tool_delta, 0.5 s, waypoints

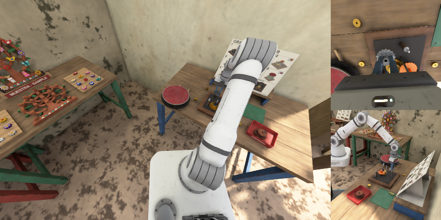R 408 621 625, 0 100 0, 82 0 -57, 17. Base. Camera 740, 0 81 58, 100 0 0

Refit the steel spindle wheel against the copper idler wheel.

R489519410500500500483 B500500500
